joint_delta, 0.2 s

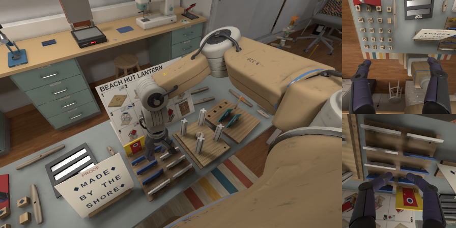R joints 83 25 -111 99 -66 -11 70, 356 -203 92, 2 1 -100, -5 100 0, 31, tips 0 -23 147, 0 25 147. L joints 121 32 -102 115 -83 25 -97, 345 223 344, 0 0 -100, 0 -100 0, 126, tips 0 75 146, 0 -74 147. Torso joints 607. Base. Head -38 48. Camera 78 -48 678, 52 -41 -75, -62 -79 0

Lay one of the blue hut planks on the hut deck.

R513510481485520519336489t500504499i500495499 B500500500
